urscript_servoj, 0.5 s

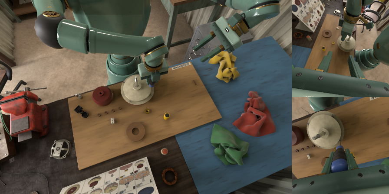R joints 117 -1 -109 79 138 -89 104, 483 55 224, 0 1 -100, 7 100 1, 29. L joints 85 57 -51 92 156 -109 -16, 501 237 359, -1 -71 -70, -100 1 0, 45. Torso joints 292. Base. Camera 770 -78 801, -36 13 -93, 34 94 0
servoj([2.0374, -0.0169, -1.9076, 1.3724, 2.4062, -1.5573, 1.8197]) # right
rq_move(188) # right
servoj([1.4749, 0.9970, -0.8911, 1.6074, 2.7159, -1.9088, -0.2719]) # left
rq_move(150) # left
set_torso([0.292])
set_base([0.000, 0.000, 0.0000])

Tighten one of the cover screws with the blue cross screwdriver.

servoj([1.8863, 0.0211, -1.6965, 1.3889, 2.2924, -1.7853, 0.8270]) # right
rq_move(211) # right
servoj([1.4769, 0.9983, -0.8907, 1.6082, 2.7183, -1.9103, -0.2706]) # left
set_torso([0.291])
